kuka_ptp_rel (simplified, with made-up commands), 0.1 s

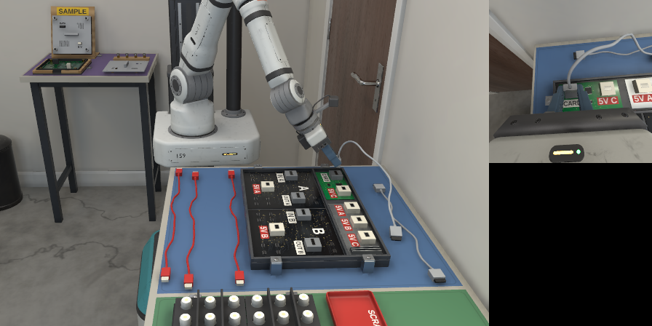R joints -32 24 121 71 32 -116, 443 369 898, 4 61 -79, 100 -6 0, 25. Torso joints 430. Base. Camera 1584 -26 1460, -89 12 -44, 12 99 2

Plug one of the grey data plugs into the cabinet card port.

PTP_REL {A1 -0.04, A2 0.02, A3 0.08, A4 0.43, A5 -0.21, A6 -0.53}
GRIP(1.0)
